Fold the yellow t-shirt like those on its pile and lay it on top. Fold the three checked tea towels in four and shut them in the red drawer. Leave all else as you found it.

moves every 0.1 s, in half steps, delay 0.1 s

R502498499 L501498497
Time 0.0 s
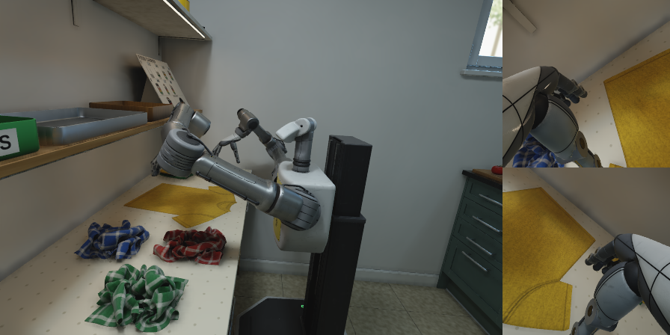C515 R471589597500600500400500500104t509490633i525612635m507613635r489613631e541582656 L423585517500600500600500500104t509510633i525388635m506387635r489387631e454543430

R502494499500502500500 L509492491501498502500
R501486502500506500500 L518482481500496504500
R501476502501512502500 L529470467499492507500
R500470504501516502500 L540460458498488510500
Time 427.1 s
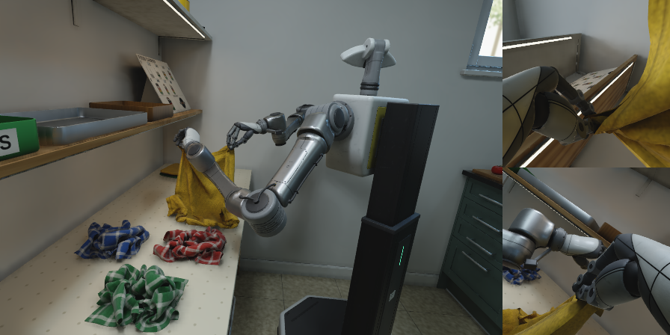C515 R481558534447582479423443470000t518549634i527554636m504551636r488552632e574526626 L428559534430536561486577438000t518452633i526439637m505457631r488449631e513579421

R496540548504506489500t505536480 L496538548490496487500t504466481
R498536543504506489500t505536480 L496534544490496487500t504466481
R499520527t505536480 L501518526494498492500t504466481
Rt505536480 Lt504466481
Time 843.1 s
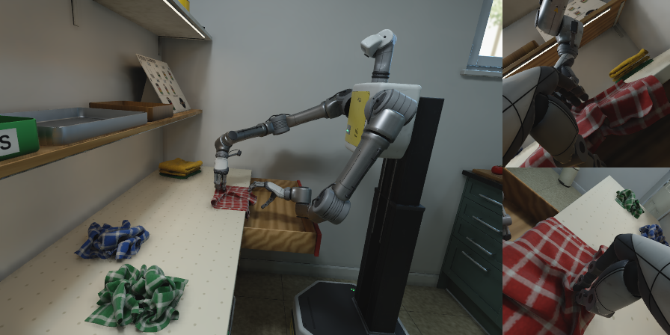C515 R469618574499600496500496400000t517543634i526554636m502552634r489550631e541543640 L514628575430568522565573479091t510503634i525395635m506395635r489395632e575593474

Rt505536481 L517498490497504488500
Rt505536481 L516498491496504491500
Rt505536481 L515498493497504493500
Rt505536481 L511498495499504494500
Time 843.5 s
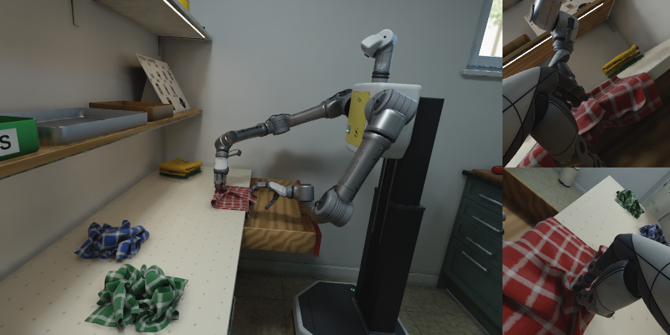C515 R469618574499600496500496400000t517543634i526554636m502552634r489550631e541543640 L518628573437574522570567476091t510503634i525395635m506395635r489395632e577593470

Rt505536481 L506498495498502496500
Rt505536481 L504496498499500498500
Rt505536481
Rt505536481 L502498499
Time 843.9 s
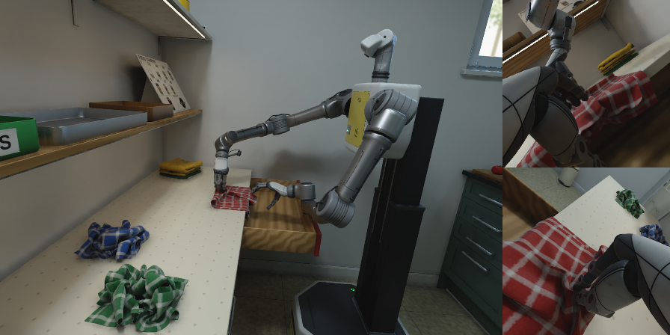C515 R469618574499600496500496400000t517543634i526554636m502552634r489550631e541543640 L520628573440577522572564474091t510503634i525395635m506395635r489395632e577593469

Rt505536481
Rt505536481 Lt502485500i500490498m500484498r499486497
Rt505536481 Lt505471501i501484495m499483497r497484496
Rt505536481 Lt505470502i501484495m499483497r497484495
Rt505536481 Lt505471499i501484494m499484495r497484494
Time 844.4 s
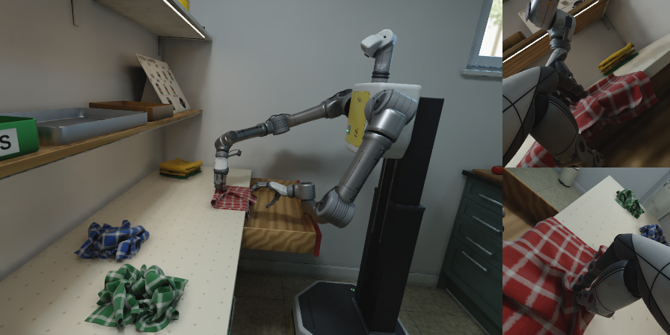C515 R469618574499600496500496400000t517543634i526554636m502552634r489550631e541543640 L520628573440577522572564474088t512489635i525386633m506382634r488383629e577593469

Rt505536481 Lt505472496i501485493m500487496r499486494
Rt505536481 Lt505475494i501487492m500489496r499489495
Rt505536481 Li501490494m500493498r499492496
Rt505536481 Li501493495m500494498r499494497
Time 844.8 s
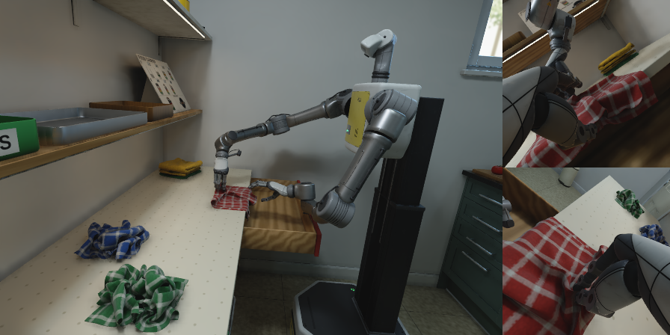C515 R469618574499600496500496400000t517543634i526554636m502552634r489550631e541543640 L520628573440577522572564474070t518452632i526366624m506365629r485366622e577593469

Rt505536481 Lm500495498r500496498
Rt505536481 Lm500495499
Rt505536481 Lm500496499
Rt505536481 Lm500496499
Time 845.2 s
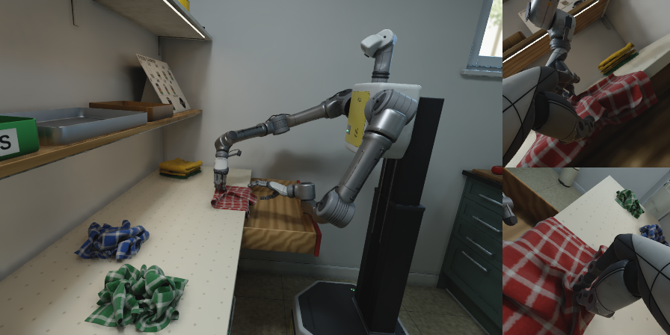C515 R469618574499600496500496400000t517543634i526554636m502552634r489550631e541543640 L520628573440577522572564474071t520445630i527360620m506356627r485359619e577593469

Rt505536481
Rt505536481 Li501494495m500491494r498489491
Rt505536481 Lm499486489r497487488
Rt505536481 Li501495495r497488488
Rt505536481 Li500495495m499492493r498494493
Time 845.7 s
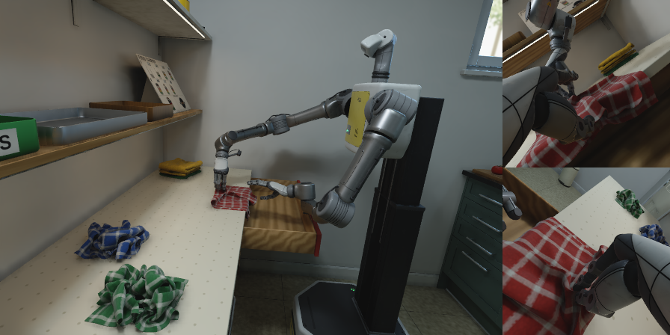C515 R469618574499600496500496400000t517543634i526554636m502552634r489550631e541543640 L520628573440577522572564474080t520445630i528354615m505343618r482348610e577593469

Rt505536481 Li500495494m500495495r499497497
Rt505536481 Lm500496496
Rt505536481 Li501495494m500497497
Rt505536481
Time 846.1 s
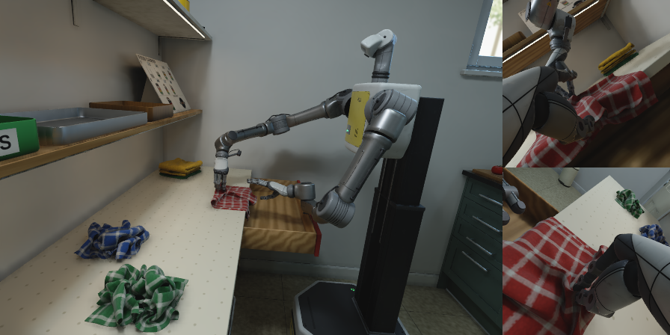C515 R469618574499600496500496400000t517543634i526554636m502552634r489550631e541543640 L520628573440577522572564474085t520445630i528352613m505336611r481344605e577593469

Rt505536481 Li501495494m500498499
Rt505536481 Li500495494
Rt505536481
Rt505536481 Li500495494
Rt505536481 Li501495494
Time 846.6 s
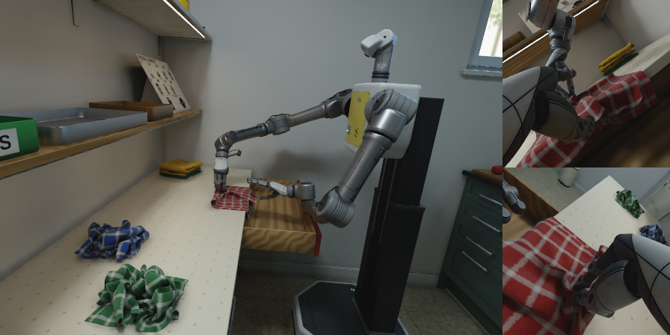C515 R469618574499600496500496400000t517543634i526554636m502552634r489550631e541543640 L520628573440577522572564474087t520445630i528349610m505334610r481344605e577593469

Rt505536481 L502500499i501495494
Rt505536481 L502504499i501495494
Rt505536481 L502508499i501495494
Rt505536481 L500510500500502500500
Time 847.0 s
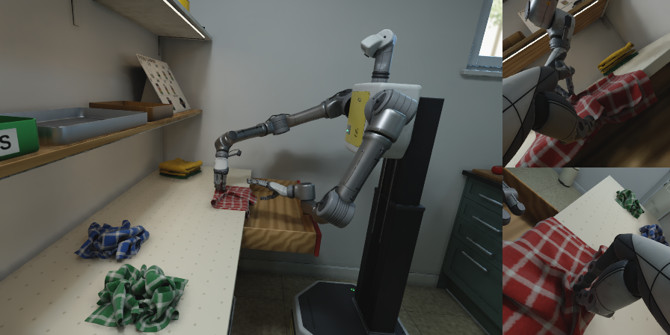C515 R469618574499600496500496400000t517543634i526554636m502552634r489550631e541543640 L520629573440577522572564474089t520445630i529345605m505334610r481344605e577593469

Rt505536481 L500510500
Rt505536481 L500508500
Rt505536481 L500508500500502500500
Rt505536481 L498510501
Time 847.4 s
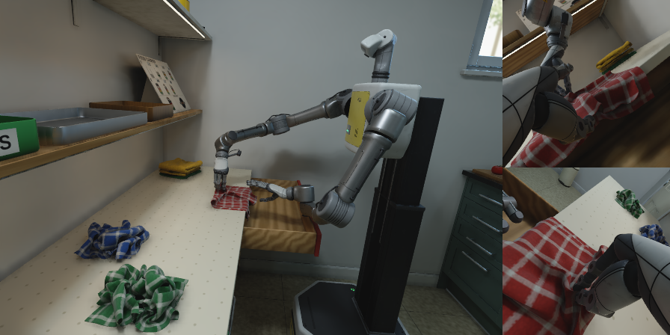C515 R469618574499600496500496400000t517543634i526554636m502552634r489550631e541543640 L519632573440577523572564473091t520445630i529342602m505334610r481344605e577593469

Rt505536481 L497510499
Rt505536481 L497508499499502498500
Rt505536481 L497508499
Rt505536481 L498508501
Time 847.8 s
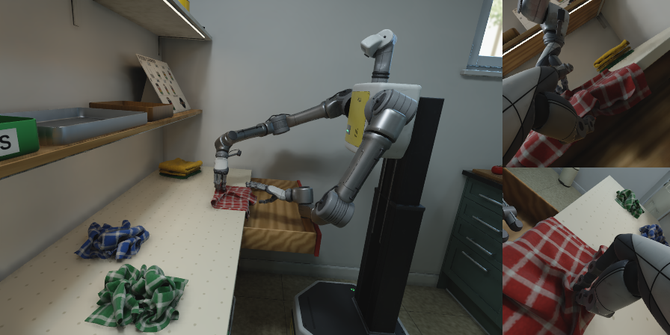C515 R469618574499600496500496400000t517543634i526554636m502552634r489550631e541543640 L518634573441577523572563472091t520445630i529342602m505334610r481344605e577593469

Rt505536481 L498508501
Rt505536481 L497508499e488494503
Rt505536481 L497510499500502500500e487494501
Rt505536481 L497510499
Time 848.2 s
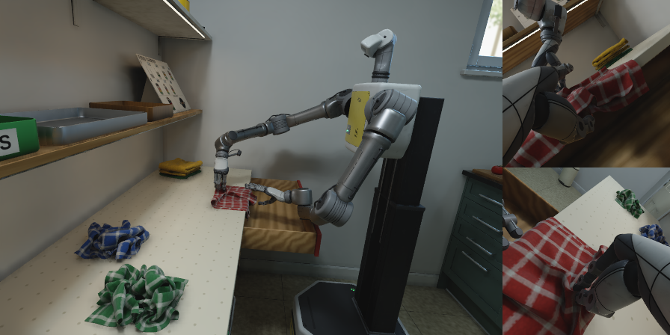C515 R469618574499600496500496400000t517543634i526554636m502552634r489550631e541543640 L518636574441577523572564471091t520445630i529342602m505334610r481344605e576593470

Rt505536481 L497508499
Rt505536481 L496508500
Rt505536481 L496508500
Rt505536481 L495508498
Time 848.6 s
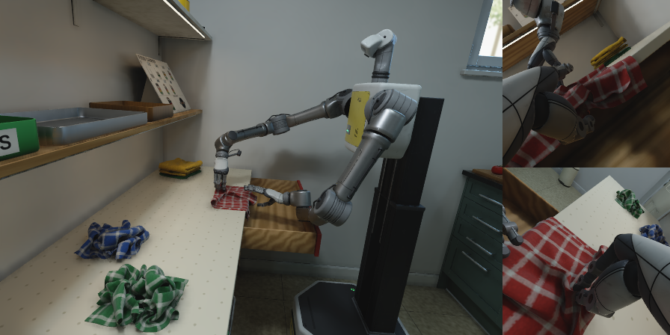C515 R469618574499600496500496400000t517543634i526554636m502552634r489550631e541543640 L517639574441577524572563471091t520445630i530342602m505334610r481344605e575592471

Rt505536481 L497508497
Rt505536481 L497508499
Rt505536481 L496506500
Rt505536481 L493506499501500502500
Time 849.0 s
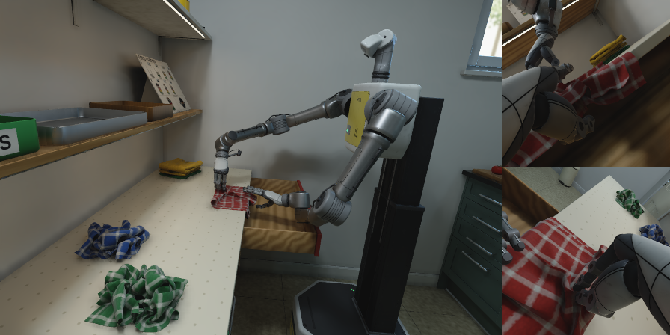C515 R469618574499600496500496400000t517543634i526554636m502552634r489550631e541543640 L515641574441577524572563471091t520445630i530342602m505334610r481344605e575592471

Rt505536481 L493506499
Rt505536481 L495506498
Rt505536481 L493506499
Rt505536481 L491504500501500502500
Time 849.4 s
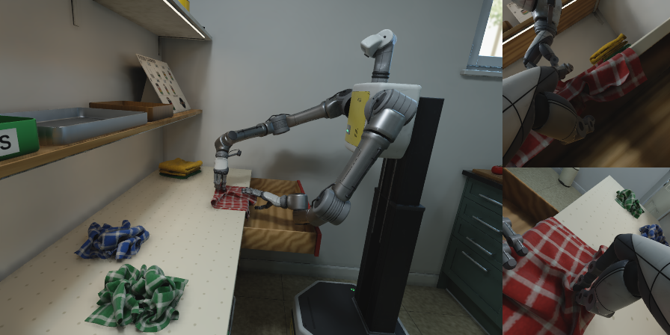C515 R469618574499600496500496400000t517543634i526554636m502552634r489550631e541543640 L514643574441577524571564471091t520445630i530342602m505334610r481344605e574592472

Rt505536481 L491500500
Rt505536481 L491500500501500502500
Rt505536481 L491500500502502504500
Rt505536481 L491500500
